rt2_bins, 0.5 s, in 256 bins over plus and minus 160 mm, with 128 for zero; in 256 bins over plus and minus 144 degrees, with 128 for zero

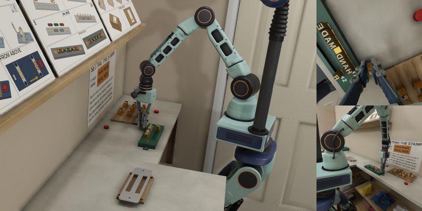R 479 98 854, 0 0 -100, 100 2 0, 13. Base. Camera -293 1864 1665, 34 -87 -35, -91 -40 10

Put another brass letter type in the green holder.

0 150 156 132 128 128 137 238 128 128 128
